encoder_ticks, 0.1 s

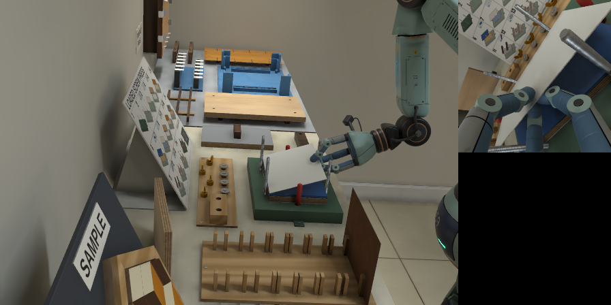R joints 57 55 135 116 75 -12, 376 -218 86, 91 15 -39, -38 -10 -92, 0, tips 0 -8 146, 5 4 145, -6 3 146. Torso joints 321. Base. Camera 473 1139 671, 9 -91 -40, -99 -12 7
2698,2679,3583,3373,2905,1907,0,0,-8,146,5,4,145,-6,3,146,321,0,0,2048

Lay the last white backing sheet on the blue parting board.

2700,2711,3568,3377,2910,1888,8,1,9,137,-11,-6,133,9,-11,134,321,0,0,2048
